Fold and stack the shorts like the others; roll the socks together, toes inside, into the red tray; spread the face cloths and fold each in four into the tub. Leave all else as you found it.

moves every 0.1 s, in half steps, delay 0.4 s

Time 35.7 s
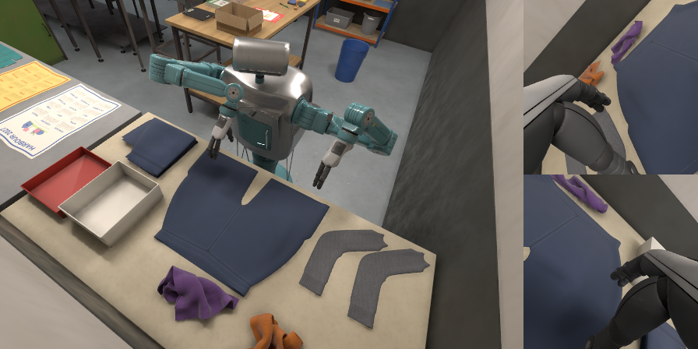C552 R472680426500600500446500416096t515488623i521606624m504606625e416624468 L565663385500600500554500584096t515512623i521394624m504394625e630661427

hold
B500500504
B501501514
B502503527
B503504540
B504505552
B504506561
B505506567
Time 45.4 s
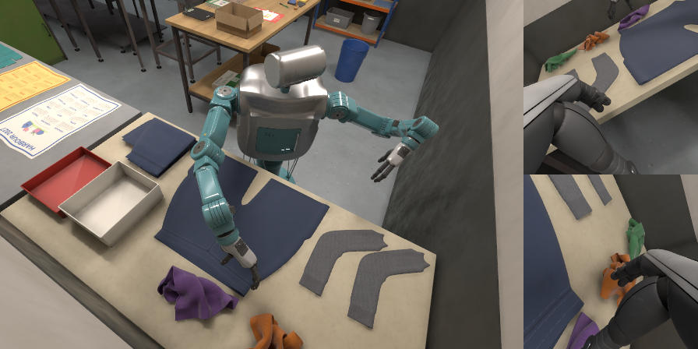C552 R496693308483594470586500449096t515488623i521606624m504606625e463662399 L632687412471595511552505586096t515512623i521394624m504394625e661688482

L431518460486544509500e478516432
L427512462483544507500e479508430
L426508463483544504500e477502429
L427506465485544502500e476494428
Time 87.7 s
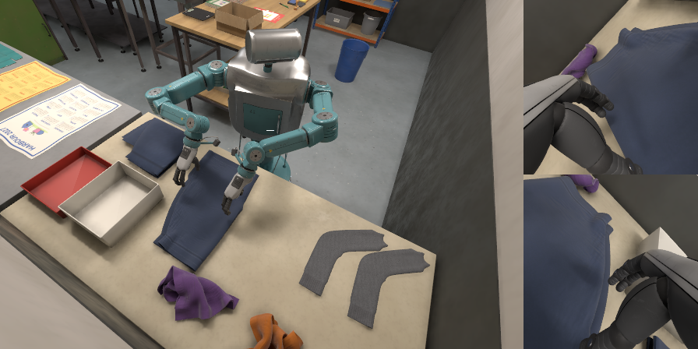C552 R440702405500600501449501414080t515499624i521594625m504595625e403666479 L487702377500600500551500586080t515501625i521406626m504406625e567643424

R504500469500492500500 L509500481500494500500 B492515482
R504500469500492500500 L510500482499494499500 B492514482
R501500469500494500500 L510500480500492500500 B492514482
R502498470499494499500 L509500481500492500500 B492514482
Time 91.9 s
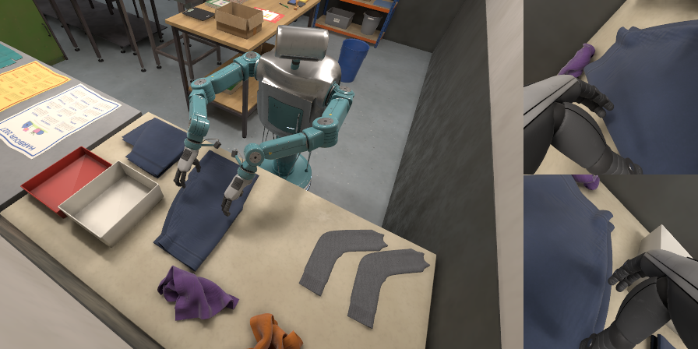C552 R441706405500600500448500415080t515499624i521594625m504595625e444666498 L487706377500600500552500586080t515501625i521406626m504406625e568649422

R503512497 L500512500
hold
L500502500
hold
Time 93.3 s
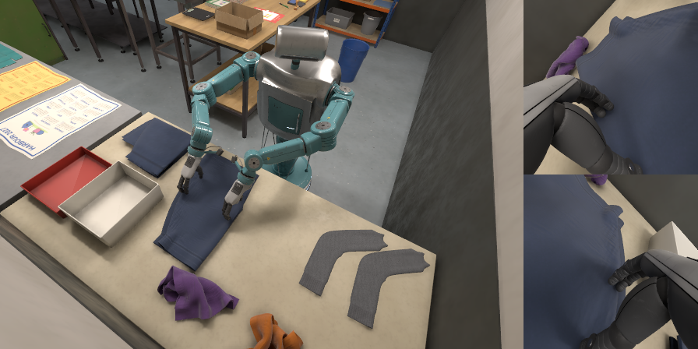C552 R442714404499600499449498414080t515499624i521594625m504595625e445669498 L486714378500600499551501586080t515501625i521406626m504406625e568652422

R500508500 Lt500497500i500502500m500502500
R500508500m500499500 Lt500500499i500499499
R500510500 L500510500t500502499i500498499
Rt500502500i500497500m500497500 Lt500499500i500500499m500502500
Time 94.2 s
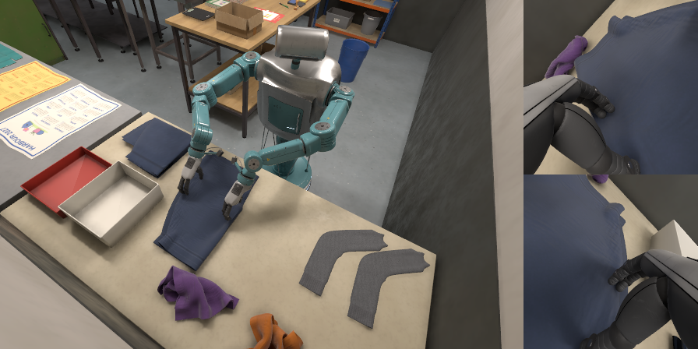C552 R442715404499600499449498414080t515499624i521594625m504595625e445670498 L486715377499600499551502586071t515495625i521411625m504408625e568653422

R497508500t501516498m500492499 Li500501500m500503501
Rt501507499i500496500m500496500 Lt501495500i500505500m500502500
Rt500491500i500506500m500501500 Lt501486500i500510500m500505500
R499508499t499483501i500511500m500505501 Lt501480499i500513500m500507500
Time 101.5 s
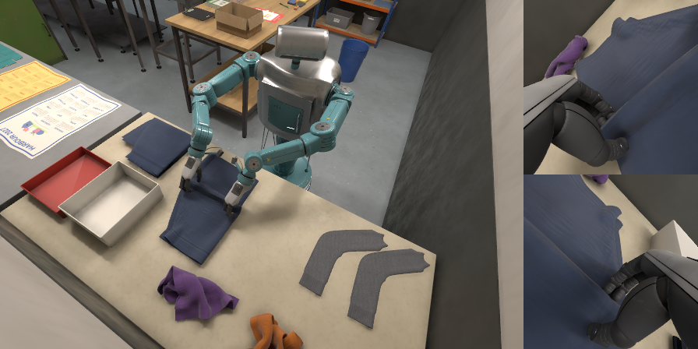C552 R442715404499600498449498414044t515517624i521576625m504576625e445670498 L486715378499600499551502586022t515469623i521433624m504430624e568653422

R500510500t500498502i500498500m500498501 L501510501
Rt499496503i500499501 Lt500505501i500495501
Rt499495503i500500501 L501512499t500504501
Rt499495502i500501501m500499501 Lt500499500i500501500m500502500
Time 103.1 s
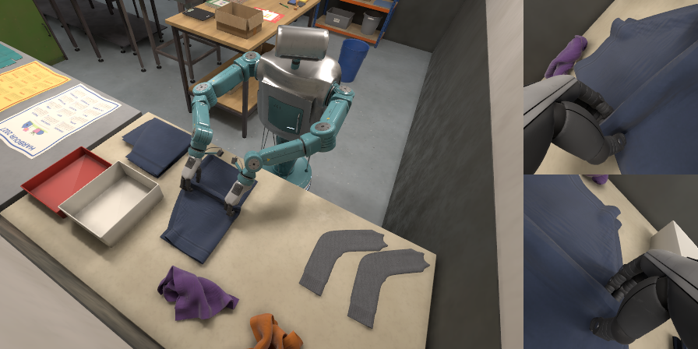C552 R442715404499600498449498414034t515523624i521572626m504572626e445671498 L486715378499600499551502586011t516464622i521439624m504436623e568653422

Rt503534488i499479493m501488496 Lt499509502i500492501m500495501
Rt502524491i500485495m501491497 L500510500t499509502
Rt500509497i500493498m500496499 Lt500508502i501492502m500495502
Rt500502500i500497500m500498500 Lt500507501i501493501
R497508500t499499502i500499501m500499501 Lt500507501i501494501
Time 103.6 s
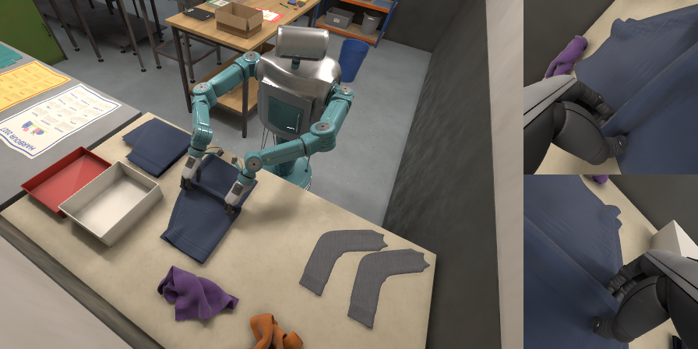C552 R443715404499600499449498414015t516534622i521563624m504567624e445671498 L486715378499600499551502586016t516468623i521438624m504436624e568654422

R497510500t499497502i500500501
Rt499497502 Lt500505501m499498501
Rt499497501 L501512499t500500501i500500501m500501500
R499514499503500500500t499496501i500501500m500500501 Lt501494499i500503500
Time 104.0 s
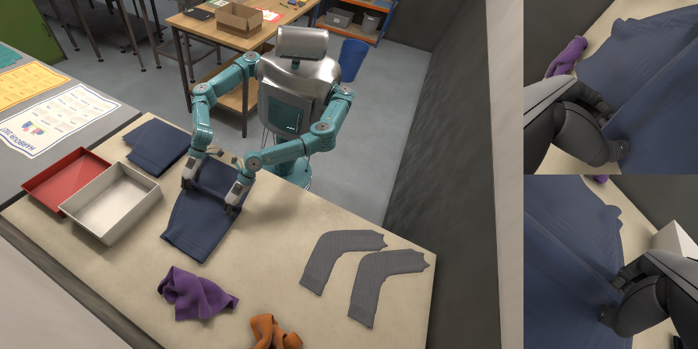C552 R443716404499600498449498414008t517539621i521561623m504564624e445671498 L486715378499600499551502586027t515474624i521432625m504432625e568653422

Rt499493502i500503501m500501501 Lt502482495i499510497m500506498
R499512501t499491502i500505501m500503501 L501512499t503473491i499516495m500509497
Rt499493502i500502501m500500501 L500510500t502475491i499516495m500509497
R499512501t499493502i500502501 Lt503477489i500516494m500508497
Rt499497502i500500501 Lt503476488i500518493m500508497
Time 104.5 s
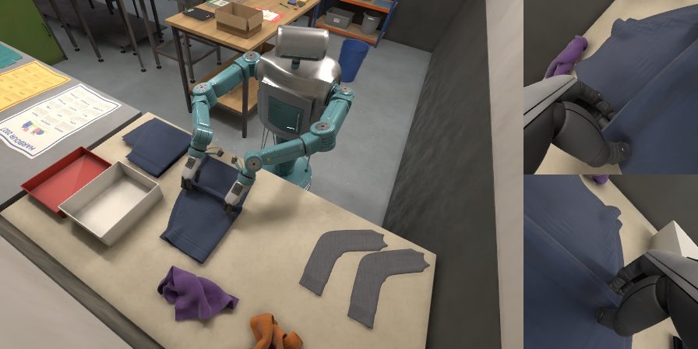C552 R442715404499600498449498414010t516537622i521561624m504563624e445671498 L486715378499600499551501586028t515475625i521432626m504432625e568653422

R499512501t500503500i500498500m500498500 L501510499t503473487i499520492m500509497
Rt501516495i500489497m500494498 Lm501510497
R499512501t503526489i499482493m500489496 Lt503475488
Rt503525489i499483493 Lt503474487i500521492m501510497
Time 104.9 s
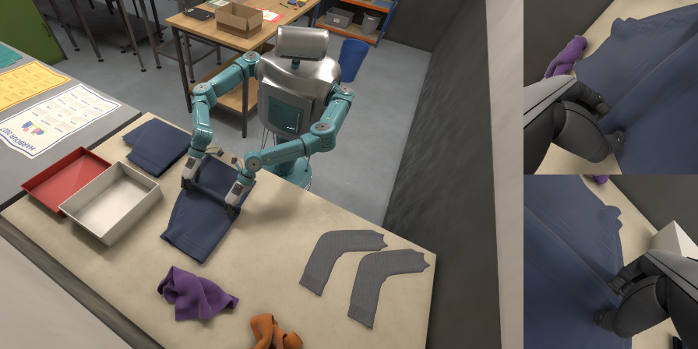C552 R442715404499600498449498414015t516533624i521563625m504564625e445671498 L486715378499600499551501586005t516460621i521439623m504439623e568654422

Rt503525488i499483493m500490496 Lt503473486
Rt504528485i499481491m500489495 L501512499t504472485i501522491m500510496
Rt504531483i499479490m501488494 Lt504470484i502523490m500511495
R497512500t504532483i499478490m501487495
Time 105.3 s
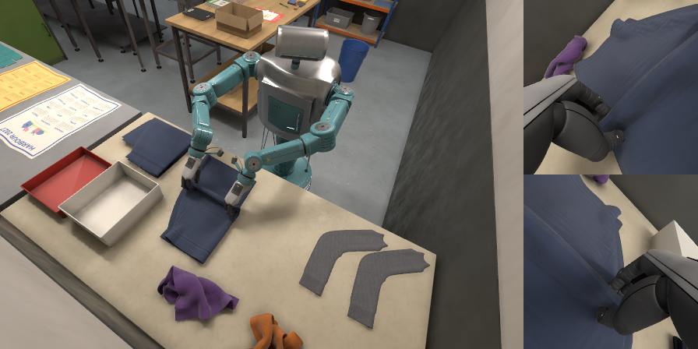C552 R442715404499600498449498414007t516539623i521559624m504561625e445671498 L486715378499600499551502586004t516459621i519440624m505440623e568654422

Li503523490
Rt506532482i502478490m500487495 L505510497t505469483
Rt506533482i503477490m500487494 Lm501511496
L501512499i500524489
L500512500
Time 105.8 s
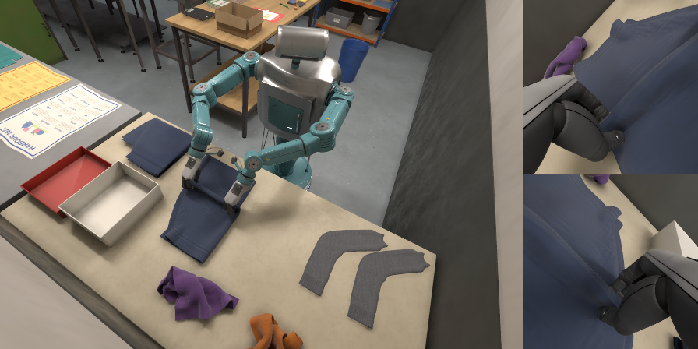C552 R443715404499600498449498414004t514540622i517559624m505560624e445671498 L486715378499600499552502586003t515459622i516441624m504442623e568654422

Ri501477489 Lt502468483m500511495
Rm501486494 Li498524489
hold
Lt502468482
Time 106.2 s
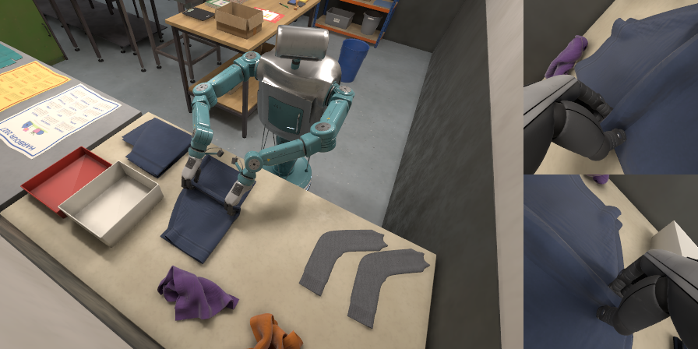C552 R443715404499600498449498414004t515540622i519558624m504560625e445671498 L486715377499600498551502586002t518459622i522441624m504443624e568654422

Rt505534481 Li498525489m500512495
Lt502467482
hold
R499510501 L500512500i499525488m501512494
R499504501 L501506501t503466481
R496496502500500500500i500476489 L503498500500500500500i499526488
R496478502 L501480499
R499460501499500501500 L501462499497498500500
R499446501t505535481 L501446501t503466481m501512494
R497440500499500501500 L503438500497500500500
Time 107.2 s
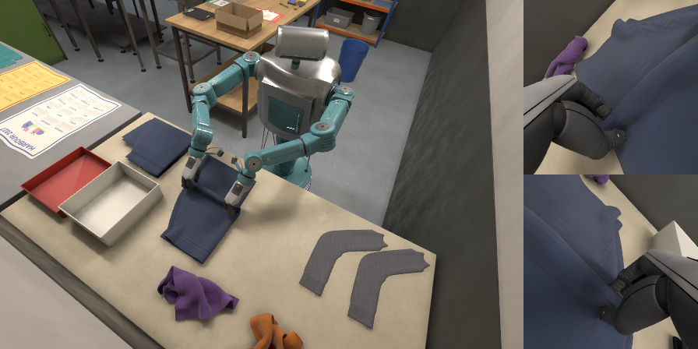C552 R443715404499600498449498414004t515540623i520558624m504559625e445671498 L486715378499600499551502586002t518460622i520441625m503443624e568653422

R497436500 L501436499
R499436499497500500500i499475488m501486494 L500436497499500501500e504468504
R499436499495500503500 L501438499495500503500m502513494e507462504
R499436501492500506500i499475488 L501438499490500505500
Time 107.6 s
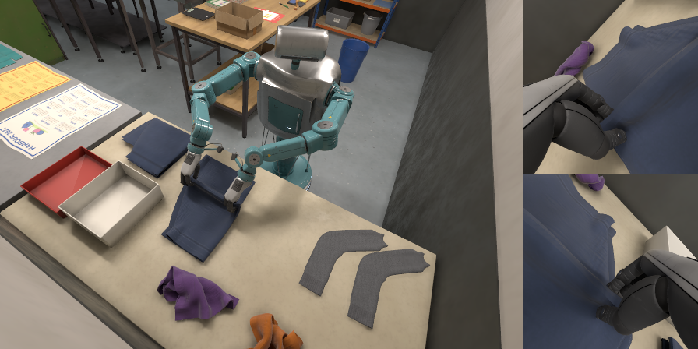C552 R442708404498600498449497414004t516539623i521558625m504558625e444668498 L486708378499600497551503586002t518459623i521441625m503444624e569650421

R499436501489500506500t505536480m500486493 L500438500489500506500i498527487
R497438500489500506500e492470506 L500436497489500506500t502465481
R497438497489500506500 L500436497489500506500
R497436497490500505500 L500438497492500506500
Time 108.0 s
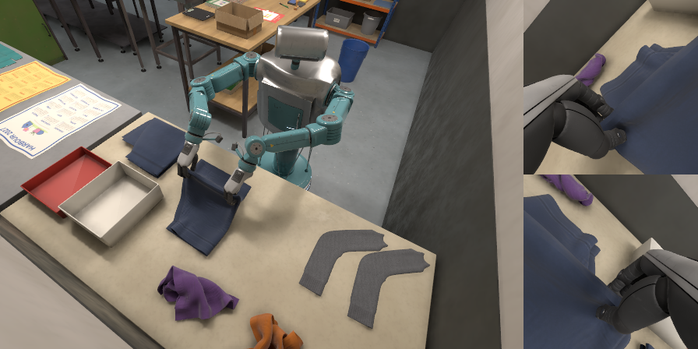C552 R442693403496600494449493414004t515540623i519558625m505558625e443660498 L486693377497600494551507586002t518459623i521441625m504444625e572641422

R497438497492500506500 L498438496492500506500t502465480
R497438497492500506500 L498438496490498505500
R497438497490500505500 L498436496490498505500e503470511
R497436497492500503500 L497436497493500505500e499470510
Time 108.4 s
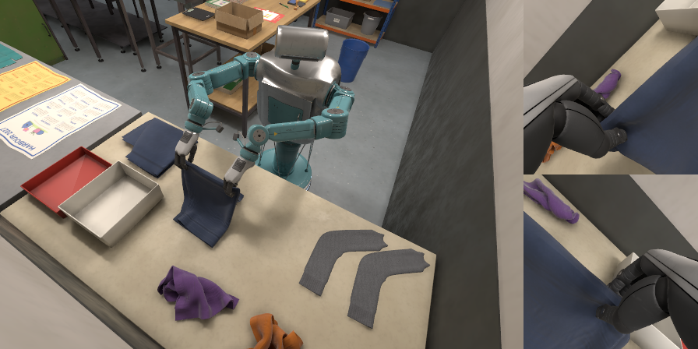C552 R441681403492599487450485415004t516540623i520559625m505558625e442656499 L486681377493599487551515585002t519459623i522441626m505444625e574636422

R496436496493500505500 L498436496493500505500e498474511
R498436496493500505500 L498436496493500505500e498476511
R497438497493502505500 L498438496492500503500
R497438497493500505500 L498438496492500503500
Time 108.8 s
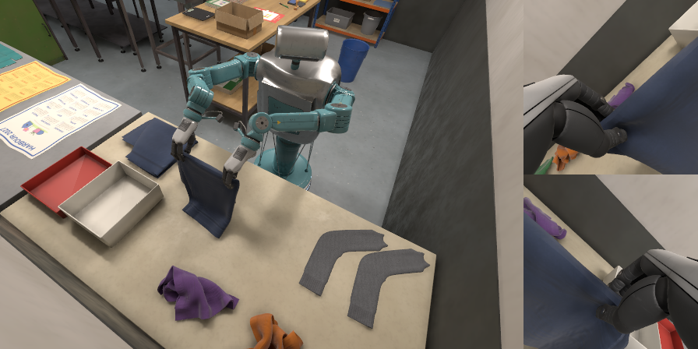C552 R441667402489597481451478416003t516540623i520559625m505558625e443650499 L485667376489597480549523584002t519459623i522441626m505443625e574631424

R497444497493500505500 L498444496493500505500
R497452497493500505500i499474487 L498450496495500503500
R497464497 L500466497496500502500
R499478499 L500478500
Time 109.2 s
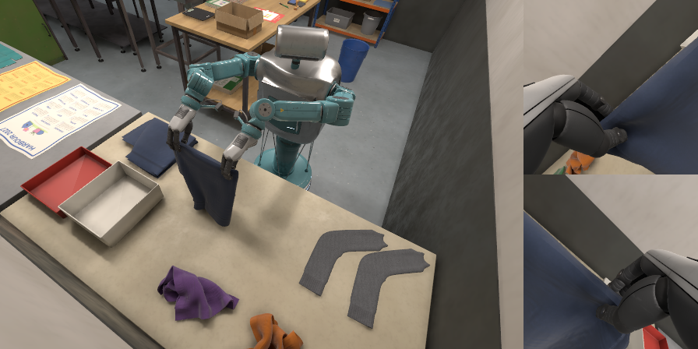C552 R440654401486596476451472417003t516540623i520559625m505558625e445643499 L485654375486596475549529583002t519459623i522441626m505443625e574626427

L501490499499500501500
hold
hold
hold
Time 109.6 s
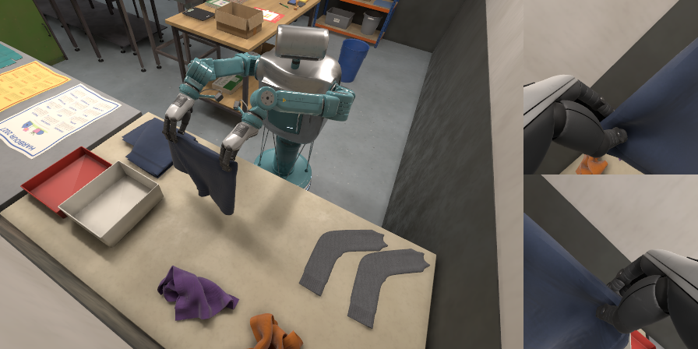C552 R439643400483595472452467418003t516540623i521559625m505558626e447639498 L484644374484594472548533581002t519459623i522441626m505443625e573623429

hold
hold
hold
hold
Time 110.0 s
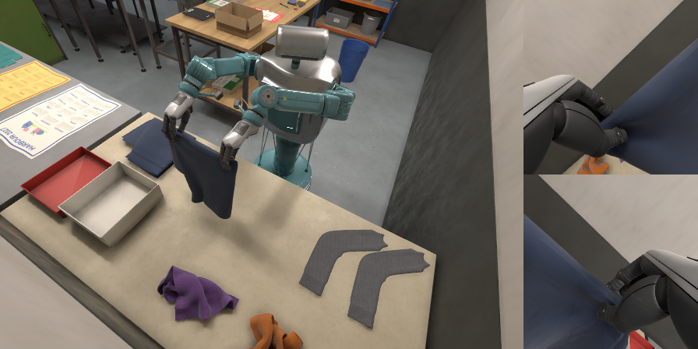C552 R439642400483595472452467418003t516540623i521559625m505558626e448638498 L484642374483594471548533581002t519459623i522441626m505443625e573623429

hold
hold
L500498500
hold
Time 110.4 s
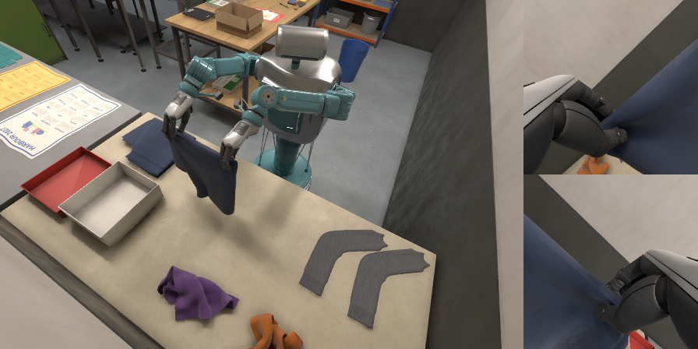C552 R440642400483595472452467418003t516540623i521559625m505558626e448638498 L484642374483594471548533581002t519459623i522441626m505443625e573623429

hold
hold
hold
hold
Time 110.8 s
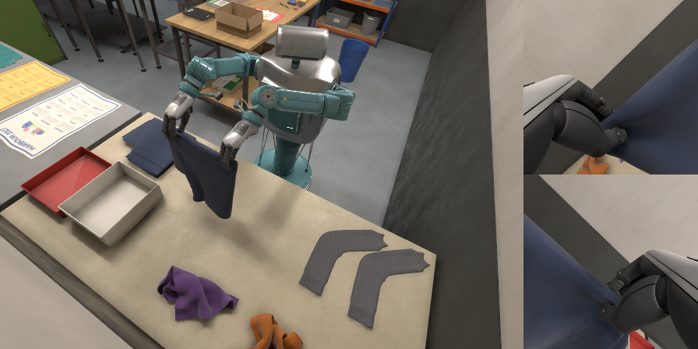C552 R439642400483595472452467418003t516540623i522559625m505558626e448638498 L484642374483594471548533581002t519459623i522441626m505443625e573623429

hold
hold
hold
hold
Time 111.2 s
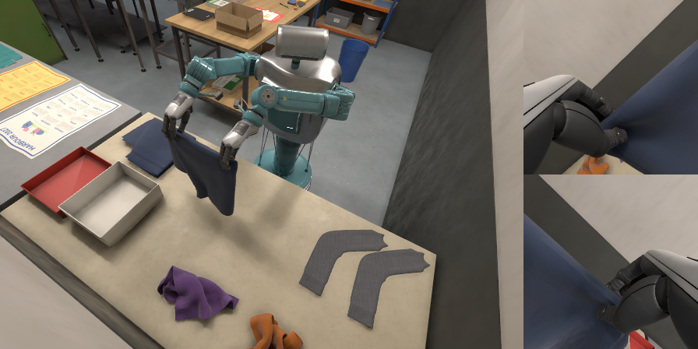C552 R439642400483595472452467418003t516540623i522559625m505558626e448638498 L484642374483594471548533581002t519459623i522441626m505443625e573623429

hold
hold
hold
hold
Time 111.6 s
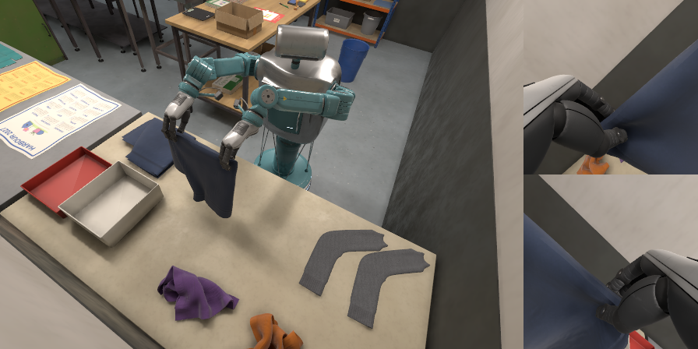C552 R439642400483595472452467418003t516540623i522559625m505558626e448638498 L484642374483594471548533581002t519459623i522441626m505443625e573623429

hold
hold
hold
hold
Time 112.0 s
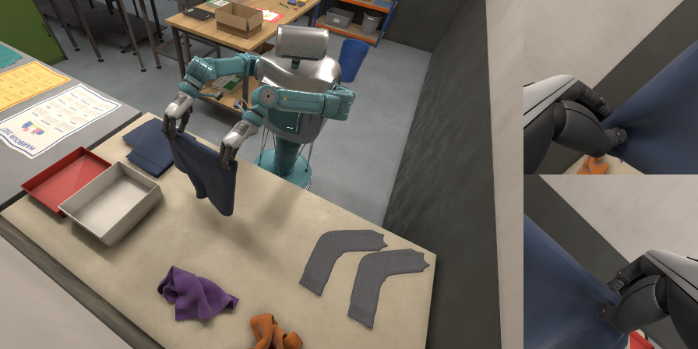C552 R439642400483595472452467418003t516540623i522559625m505558626e448638498 L484642374483594471548533581002t519459623i522441626m505443625e573623429

hold
hold
hold
hold
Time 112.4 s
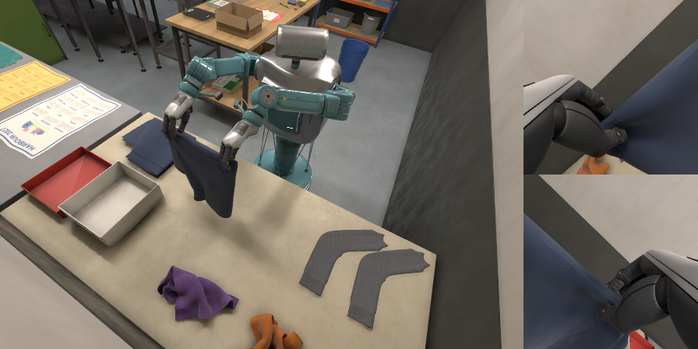C552 R439642400483595472452467418003t516540623i522559625m505558626e448638498 L484642374483594471548533581002t519459623i522441626m505443625e573623429

hold
hold
hold
hold
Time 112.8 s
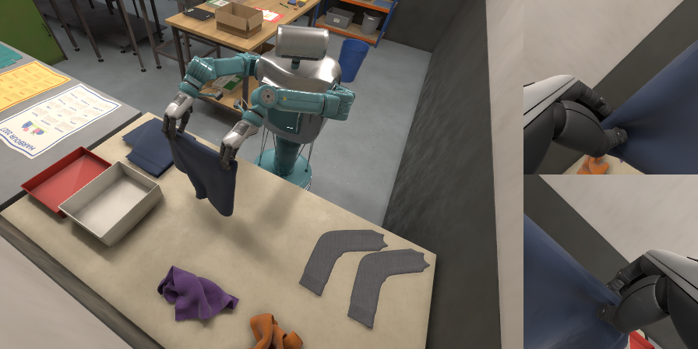C552 R439642400483595472452467418003t516540623i522559625m505558626e448638498 L484642374483594471548533581002t519459623i522441626m505443625e573623429

hold
hold
hold
B500498500
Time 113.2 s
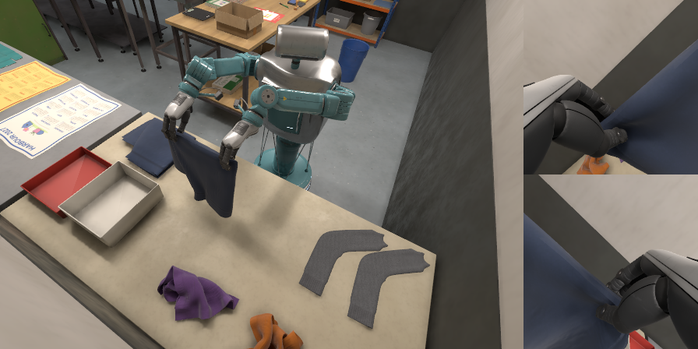C552 R439642400483595472452467418003t516540623i522559625m505558626e448638498 L484642374483594471548533581002t519459623i522441626m505443625e573623429

B500492500
B500483500
R496498502497500500500 B500472500
B500463500
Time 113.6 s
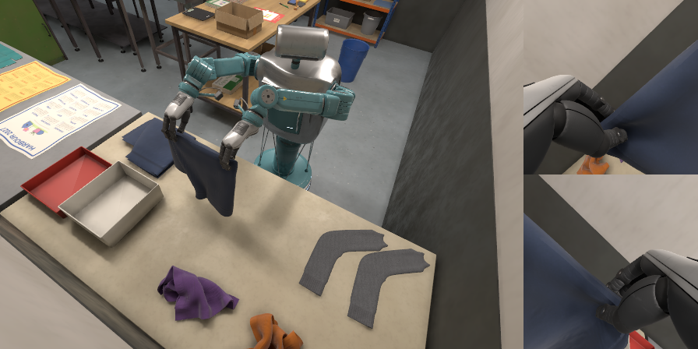C552 R439642400483595472452467418003t516540623i522559625m505558626e448638498 L484642374483594471548533581002t519459623i522441626m505443625e573623429

B501455500
B501448500
R499500501 B500442500
B500438500
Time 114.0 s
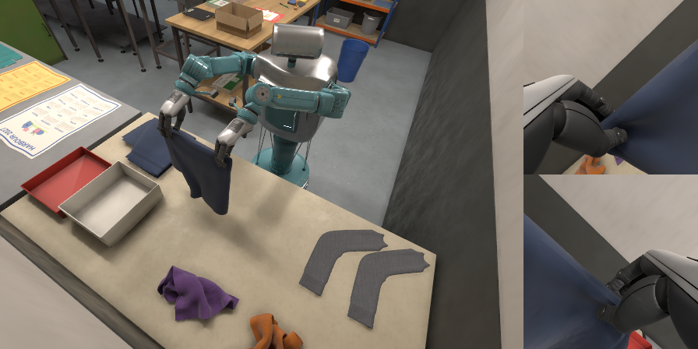C552 R434642403483594472452467419003t516540623i522559625m505558626e442638501 L479642377483594471548533581002t519459623i522441626m505443625e567623432

B500435500
B501433500
L500500500 B501433501
B501434501
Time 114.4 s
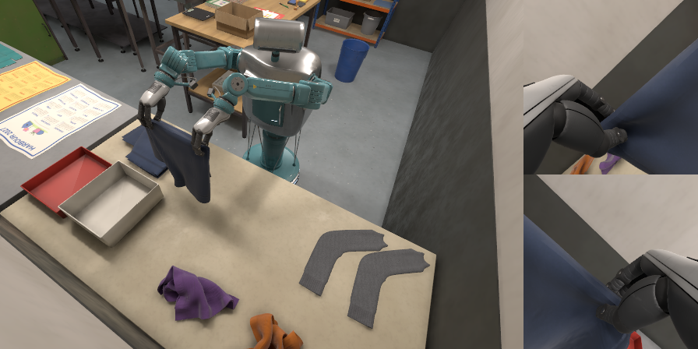C552 R411642417483594471452466419003t516540623i522559625m505558626e416639516 L456642390483594471548533581002t519459623i522441626m505443625e541623447

B500437500
B500441500
B500446500
B500452500
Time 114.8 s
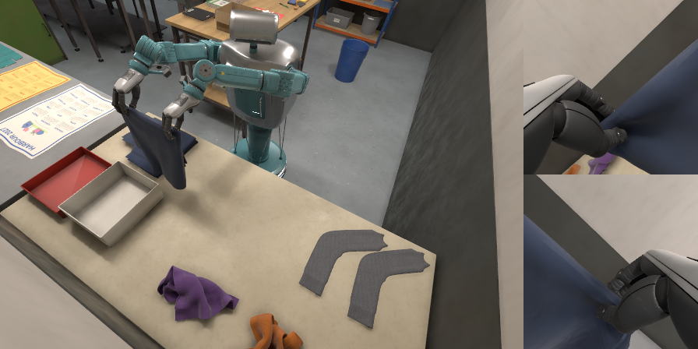C552 R389642430483594471452466419003t516540623i522559625m505558626e397639528 L434642404483594471548533581002t519459623i522441626m505443625e522623459

B500460500
B501469500
B501478500
B500487500
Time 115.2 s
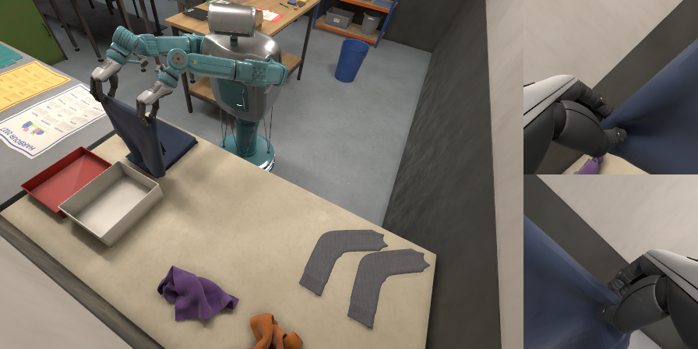C552 R366642443483594471452466419003t516540623i522559625m505558626e374639541 L411642417483594471548533581002t519459623i522441626m505443625e499623472

hold
hold
hold
hold
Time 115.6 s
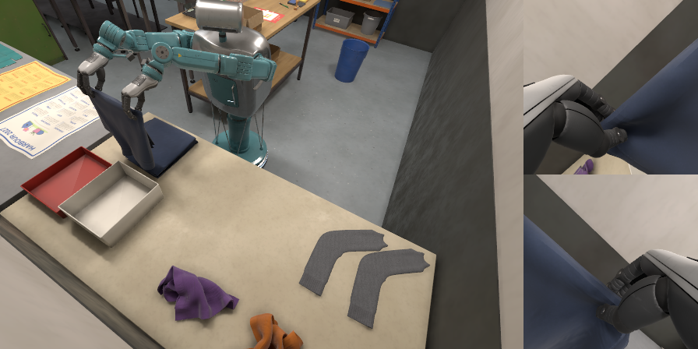C552 R353642451483594471452466419003t516540623i522559625m505558626e361639549 L398642424483594471548533581002t519459623i522441626m505443625e486623479

hold
hold
hold
hold
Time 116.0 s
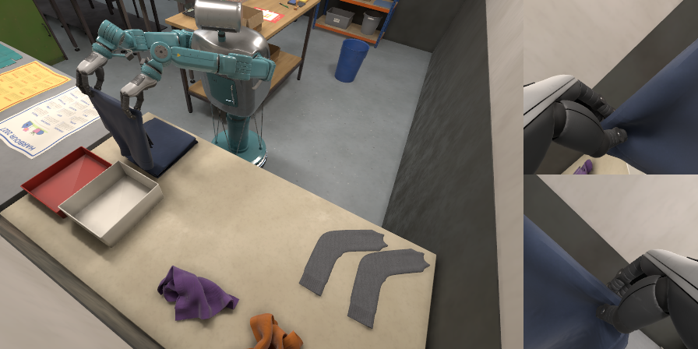C552 R353642451483594471453466419003t516540623i522559625m505558626e361639549 L398642425483594471548533581002t519459623i522441626m505443625e486623480

hold
hold
hold
hold
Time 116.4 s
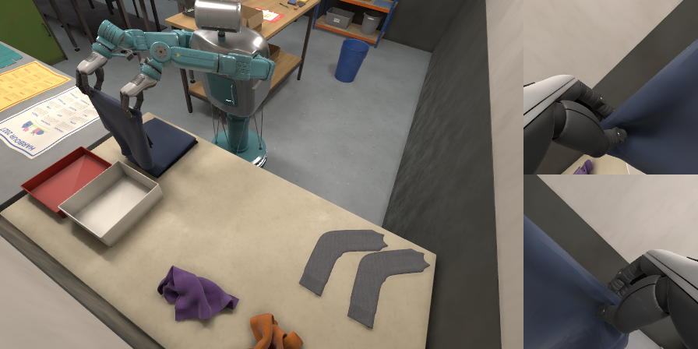C552 R353642451483594471452466419003t516540623i522559625m505558626e360639549 L397642425483594471548533581002t519459623i522441626m505443625e486623480

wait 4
R500500497 L500500497
R498500493 L497500492
R496502486 L495502485
R493504481 L492504479
R494512479 L492512476499500501500
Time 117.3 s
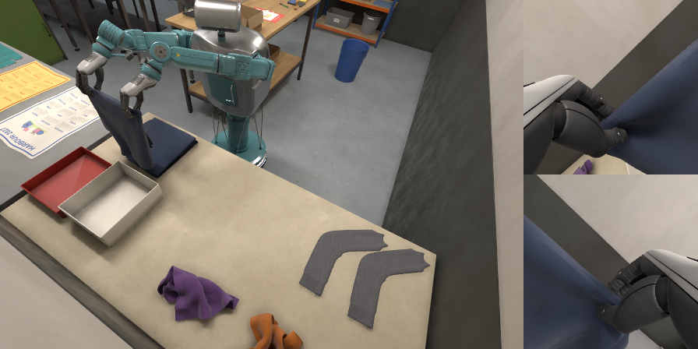C552 R353642451483594471452466419003t516540623i522559625m505558626e360639549 L397642425483594471548533581002t519459623i522441626m505443625e486623480

R496520480 L493520478
R496528486499502501500 L495526488
R500532494 L498532496
R505530507497500500500 L505530507497500500500
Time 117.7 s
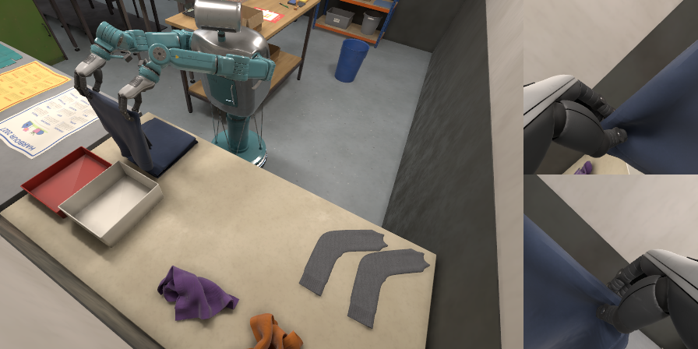C552 R352643448483594471452467419003t516540623i522559625m505558626e363638547 L396643422483594471548533581002t519459623i522441626m505443625e483624481

R509526516496498502500 L511528515496500502500
R513522525 L515522522497500503500
R517518526497500503500 L517518526497500503500
R517518526496500502500 L519518527496500502500e536490492
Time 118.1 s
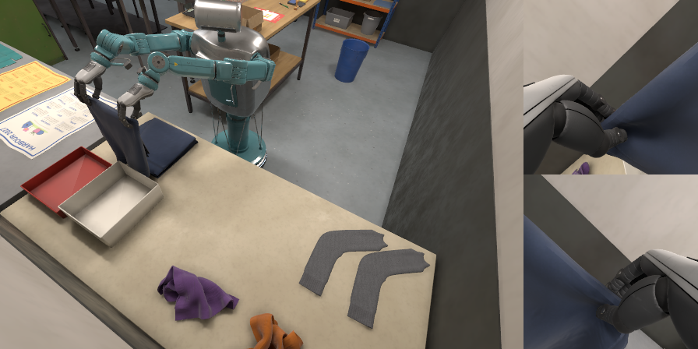C552 R351649445482594471452466419003t516540623i522559625m505559626e362643546 L395649419483594471548534581002t519459623i522441626m505443625e483628479

R516520527496500502500 L517518529496500502500
R516522527496500502500 L516518527496500502500
R516520527496500502500e480512520 L517520526497500503500
R517520526496500502500e480510522 L517520526497500503500
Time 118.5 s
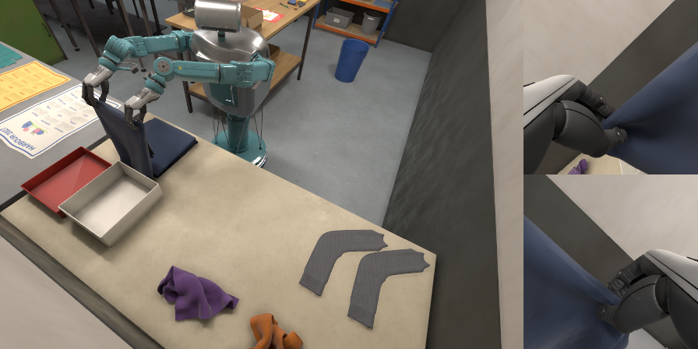C552 R354654450481593468453463420003t516540623i522559625m505559626e356648551 L398654424481593468547537580002t519459623i522441626m505443625e491627476

R517520526497500503500 L514520526496500502500
R514518523497500503500 L514518523496500502500
R511514521 L513516522496500502500
R508510515497500500500 L509512516
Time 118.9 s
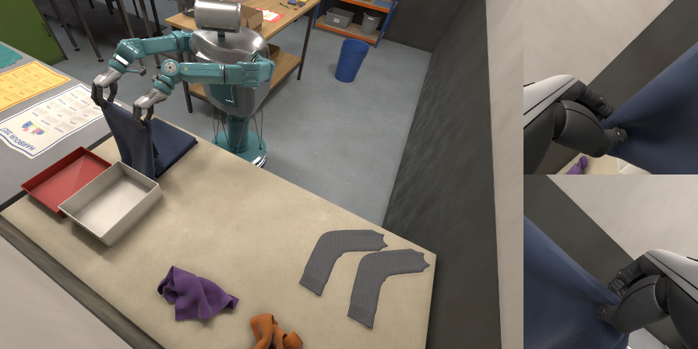C552 R358658456479591465454459421003t516540623i522559625m505559626e351651556 L402659429479591465546541579002t519459623i522441626m505443625e497627474

R505506510 L505506510
R502504504 L503502503
hold
hold
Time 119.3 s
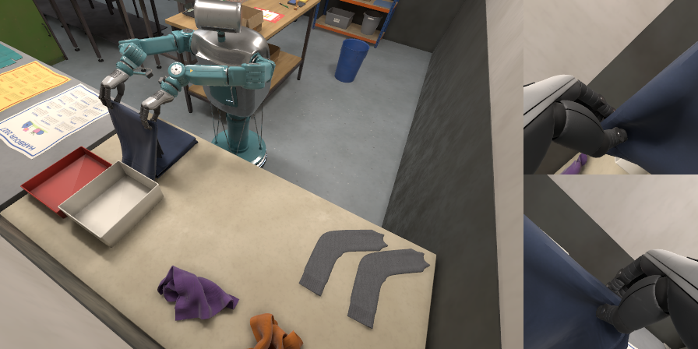C552 R360662460478590463454457422003t516540623i522559625m505559626e349653558 L404662433478590462546544577002t519459623i522441626m505443625e500627473

hold
hold
hold
hold
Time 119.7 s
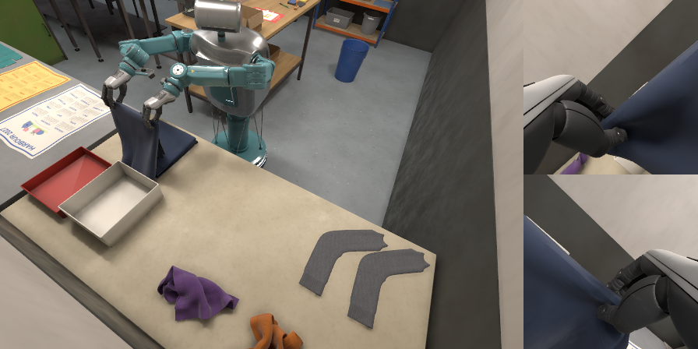C552 R361663461478590462454456423003t516540623i522559625m505559626e348654559 L405663435478590462546544577002t519459623i522441626m505443625e501628473

hold
hold
hold
hold
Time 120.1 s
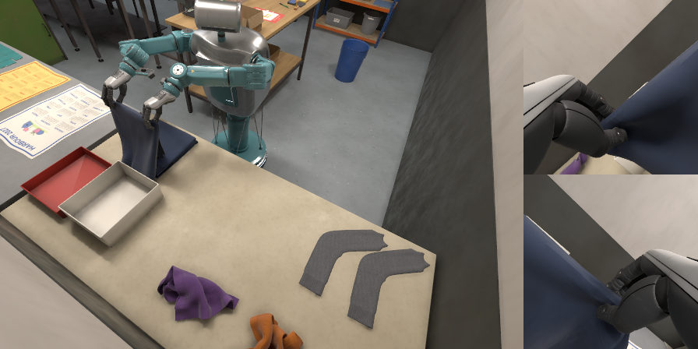C552 R361663461478590462454456423003t516540623i522559625m505559626e348654559 L405663435478590462546544577002t519459623i522441626m505443625e501628473

hold
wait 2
R499498499 L497498497
R497498495 L495498493
R492496488 L492498488499500501500
